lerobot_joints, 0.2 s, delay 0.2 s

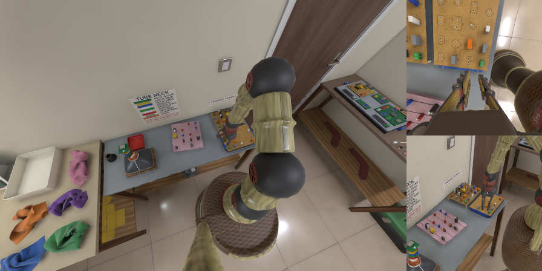R joints 12 12 45 109 -1 15 64, 427 -87 100, 0 -1 -100, -97 -26 0, 22. Torso joints 268. Camera 38 175 1002, 47 -11 -87, -22 -97 0
{"j1.pos": 12.2, "j2.pos": 11.7, "j3.pos": 44.8, "j4.pos": 108.5, "j5.pos": -1.0, "j6.pos": 14.5, "j7.pos": 63.7, "grip.pos": 17, "t1.pos": 267.9}

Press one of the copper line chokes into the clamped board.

{"j1.pos": -0.9, "j2.pos": 15.3, "j3.pos": 42.7, "j4.pos": 103.7, "j5.pos": -0.6, "j6.pos": 18.3, "j7.pos": 49.2, "grip.pos": 19, "t1.pos": 267.9}
